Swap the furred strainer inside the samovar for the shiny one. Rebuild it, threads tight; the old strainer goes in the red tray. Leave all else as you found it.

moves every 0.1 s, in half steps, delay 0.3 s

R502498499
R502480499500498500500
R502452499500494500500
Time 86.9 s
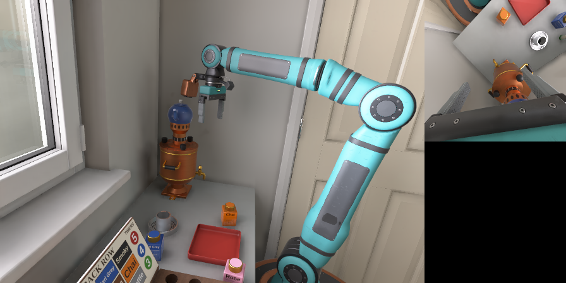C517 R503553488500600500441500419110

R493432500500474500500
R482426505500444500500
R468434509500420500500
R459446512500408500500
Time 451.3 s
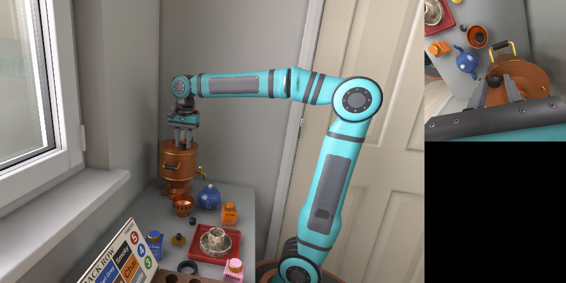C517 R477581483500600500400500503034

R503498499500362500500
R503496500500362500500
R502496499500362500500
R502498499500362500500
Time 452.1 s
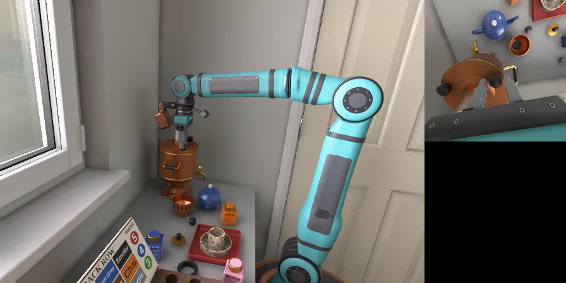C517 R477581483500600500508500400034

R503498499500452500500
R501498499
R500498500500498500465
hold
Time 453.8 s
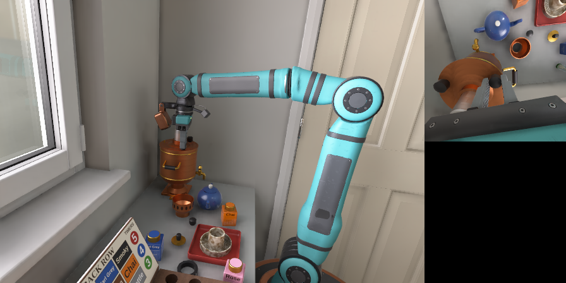C517 R478581483500600500476500403024

R501500502503640500500
R502500501503640500500
R502500501503640499500
R501500502501640498500
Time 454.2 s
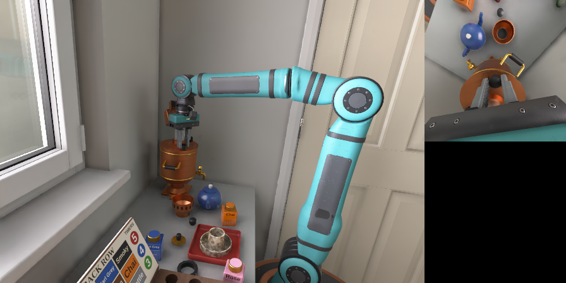C517 R478581483500600499412500453024

R500500502500640500500
R500502502500640500500
R501502502502640499500
R501502502502640499500
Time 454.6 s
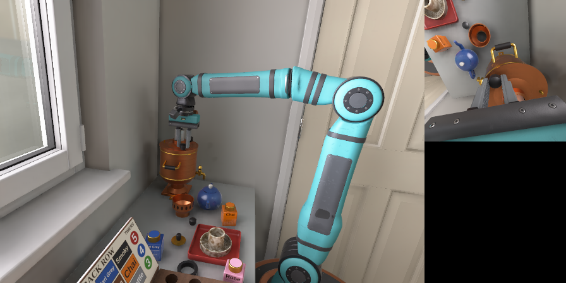C517 R478581483500600500406500534024

R501502501500640500500
R502502501500640500500
R502502501500632500500
R500502500500594500500
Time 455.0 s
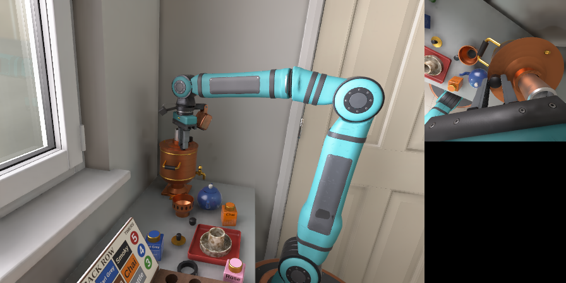C517 R478581483500600500462500593024

R500502502500550500510
hold
hold
hold
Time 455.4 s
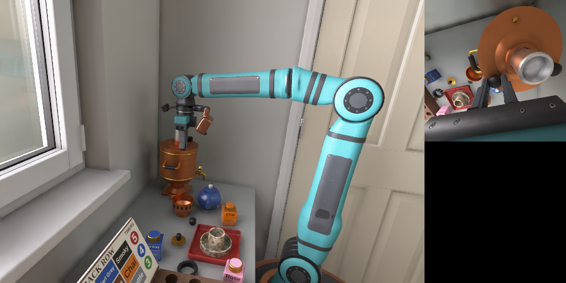C517 R477581483500600500523500597035

R503496497500492500500
R503496497500454500500
R502496500500410500500
R502498500500378500500
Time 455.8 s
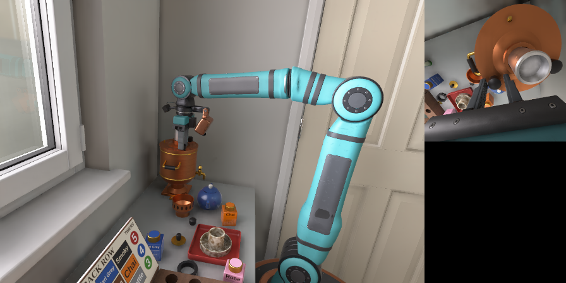C517 R477581483500600500523500597034

R502498500500366500500
R502498498500362500500
R503496499500362500500
R501496498500362500500
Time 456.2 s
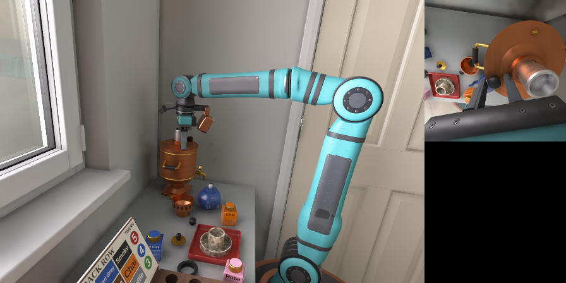C517 R477581483500600500462500592034

R501498499500362500500
R502498499500362500500
R502498499501362502500
R502496500500362502500
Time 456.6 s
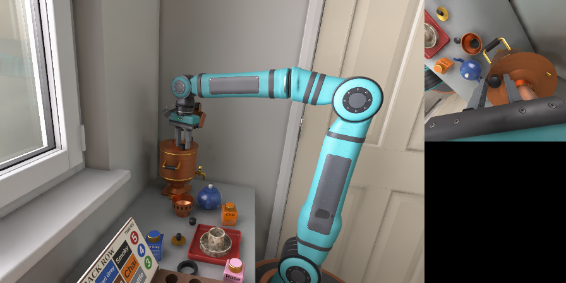C517 R477581483500600500406500533034

R502496500500362502500
R502498499500362500500
R503498499500362500500
R503498500500362500500
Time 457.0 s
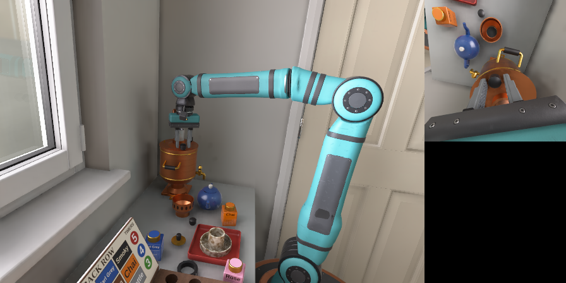C517 R477581483500600500412500452034

R503496500500362500500
R502496499500362500500
R502498500500362500500
R502498500500362500500
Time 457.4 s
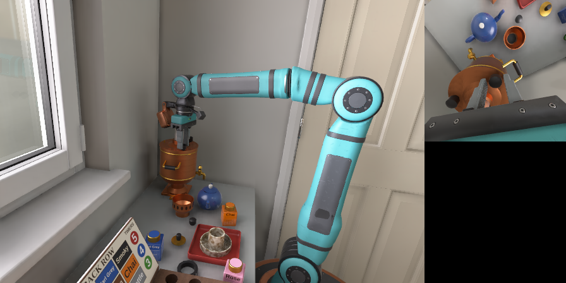C517 R477581483500600500476500403034

R502498500500370500500
R503498499500408500500
R501498498500452500500
hold
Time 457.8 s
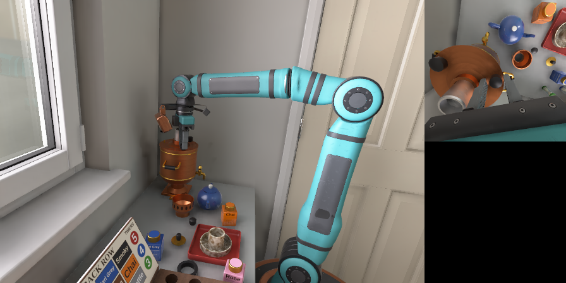C517 R477581483500600500555500417034

R501498499500498500465
hold
hold
hold
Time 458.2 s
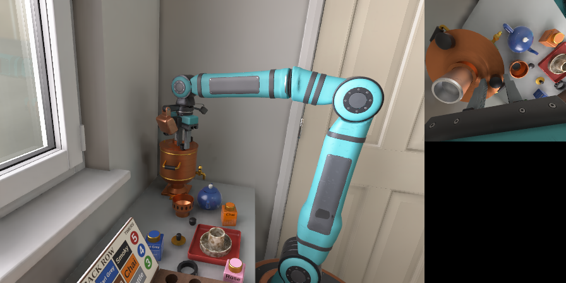C517 R477581483500600501572500430033

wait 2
R501498501499544501500
R501498501499590501500
R501500501500624500500
R502500501500632500500
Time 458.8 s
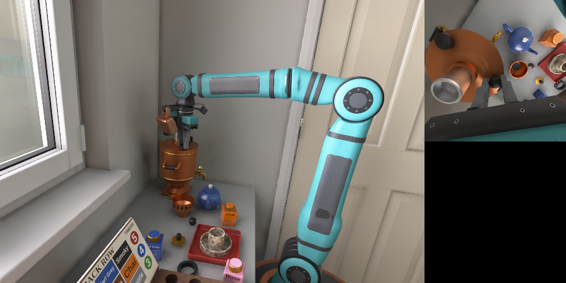C517 R478581483500600500571500429024

R502500501500634500500
R500500500500634500500
R500500500500636500500
R500500502500636500500
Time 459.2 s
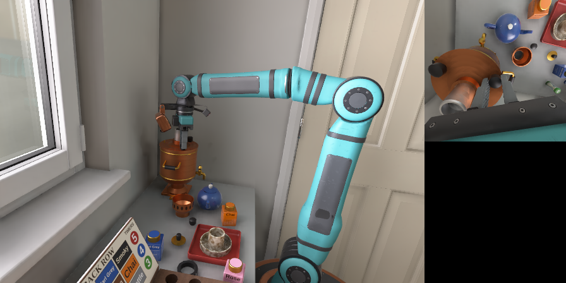C517 R478581483500600500509500400024

R501500502500636500500
R501500502500634500500
R501500501500634500500
R502500501502634501500
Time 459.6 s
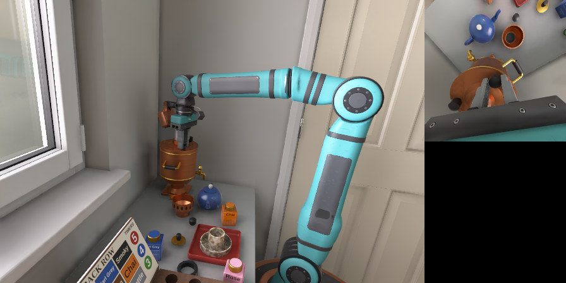C517 R478581483500600500427500432024

R500500500502636501500
R500500500500636500500
R500500502500636500500
R501500502500634500500
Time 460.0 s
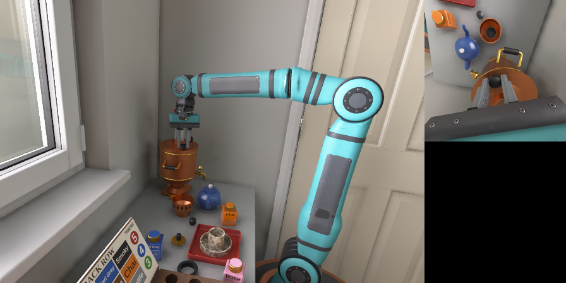C517 R478581483500600500400500495024

R501502502500634500500
R501502502500634500500
R502502501500636500500
R502502501500628500500
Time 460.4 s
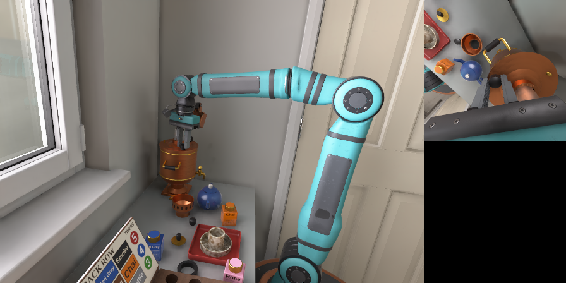C517 R478581483500600500428500569024

R500502500500590500500
R500502500500548500510
hold
hold
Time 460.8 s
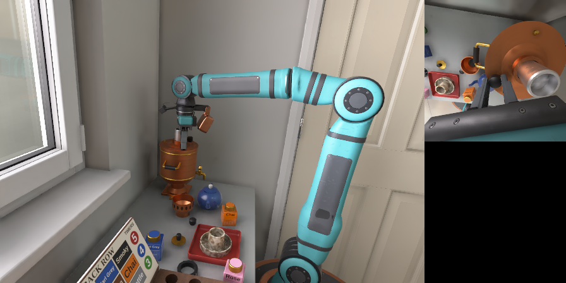C517 R478581483500600500497500600024

R502498500
R504496500500494500500
R502496500500462500500
R502496500500426500500
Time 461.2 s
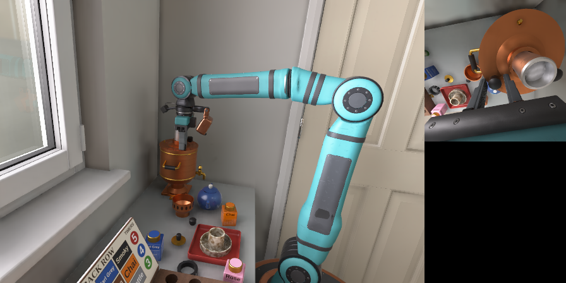C517 R477582483500600500510500600034

R502496500500400500500
R502496498500390500500
R502496499500388500500
R503496499500394500500
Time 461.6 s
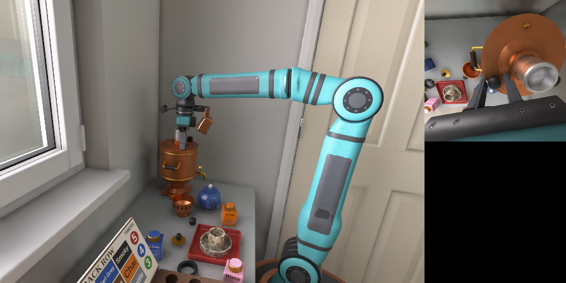C517 R477581483500600500483500599034

R503496499502426501500
R501496499501462501500
hold
R502498499500498500465
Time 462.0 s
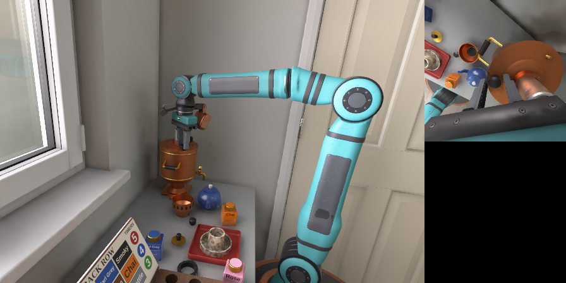C517 R477581483500600500427501568034

hold
hold
hold
hold
hold
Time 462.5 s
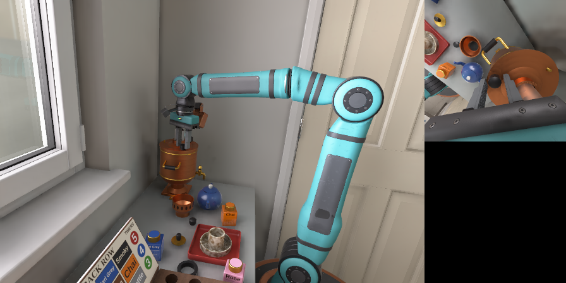C517 R477581483500600500420500560034

hold
hold
R500500500500536500500
R500500500500572500500
R500500500500598500500
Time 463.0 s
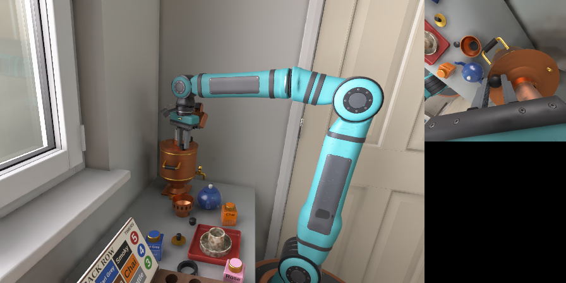C517 R478581483500600500421500561024

R500500500500598500500
R500500500500572500500
hold
hold
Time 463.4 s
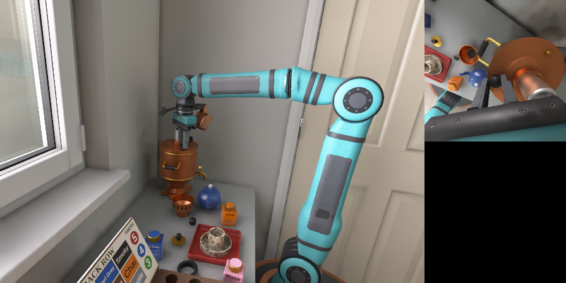C517 R478581483500600500456500590025

hold
hold
R503498499500500500500
hold
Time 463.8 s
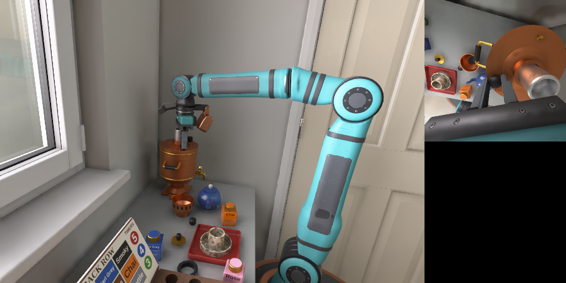C517 R478581483500600500471501596025

hold
hold
R502498501500500500510
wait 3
R502496499
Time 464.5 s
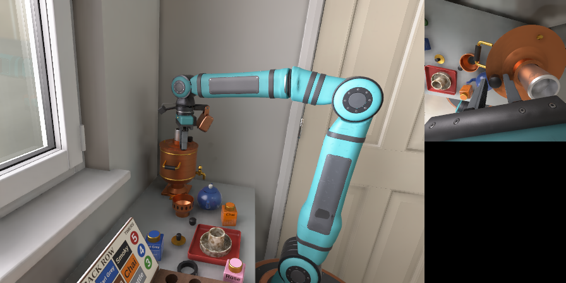C517 R478581483501600500471501596035

R502474499
R502446499501496502500
R506434487501482502500
R511440472500466500500
R519470451500446500500
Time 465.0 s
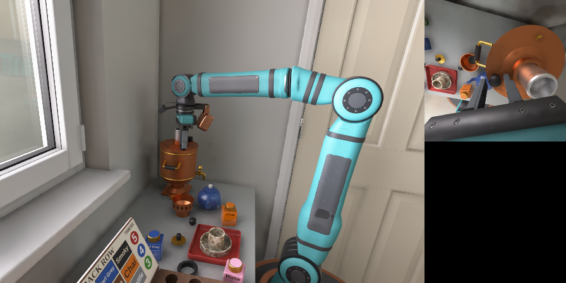C517 R478578483500600500470500595035

R525502434500428500500
R529530425500414500500
R530542426500408500500
R528548432500406500500
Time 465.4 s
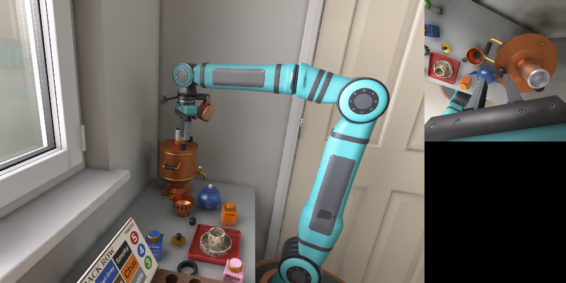C517 R480571476500600500445500583035

R525552437500404500500
R525554439500402500500
R524554441498402501500
R525556439498404501500
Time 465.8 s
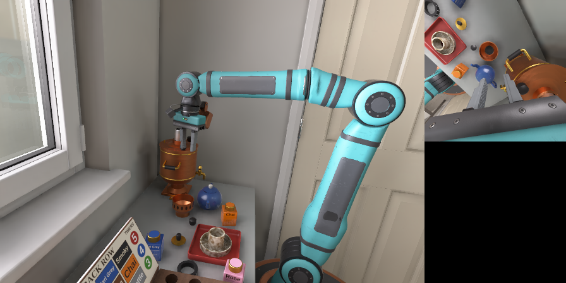C517 R485581463500600501406500533035

R523560441498404500500
R524570439500404500500
R525580437500404500500
R524600443500422500500
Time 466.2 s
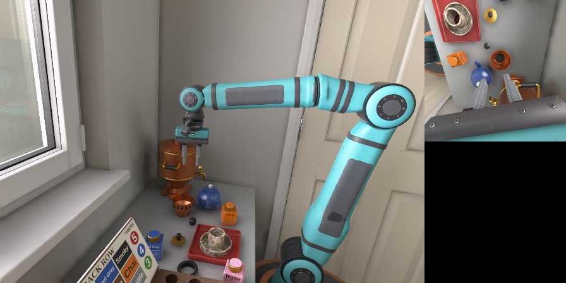C517 R489591452500600500403500475035

R521618450499444502500
R515622464499468502500
R510608477
R505574491
